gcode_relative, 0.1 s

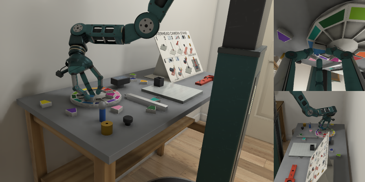R 336 229 44, -47 -11 -87, -2 -99 13, 33, tips 0 -28 152, 24 14 152, -17 10 150. Base. Camera -220 762 317, 53 -79 -32, -82 -57 5

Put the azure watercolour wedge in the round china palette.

G91 G1 X0.7 Y-1.5 Z-0.9 A-0.6 B-0.4 C-0.4 S18.8
